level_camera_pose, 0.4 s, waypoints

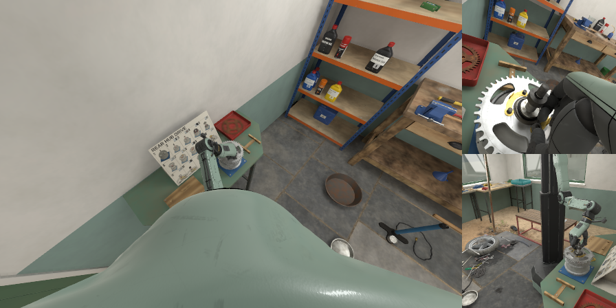R -24 849 519, -4 99 14, 94 0 33, 4, tips 22 39 129, 24 73 131, 8 52 90, -13 48 80. Base. Head -3 58. Camera 992, 0 85 53, 100 0 0
R494712380496599514594500533004t500500500i500500500m500500500r500500500 B500500500 E500500

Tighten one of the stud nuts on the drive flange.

R494712380496599514595500531000i501492500m499500500
